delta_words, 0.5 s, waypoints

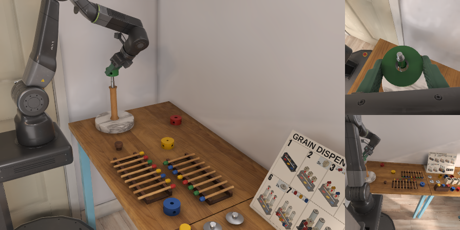R -265 517 1513, -59 74 33, 49 1 87, 57. Camera 800, 1 44 90, 100 -2 0

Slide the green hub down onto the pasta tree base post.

R down 32 away 1 tipaway 0 close 11
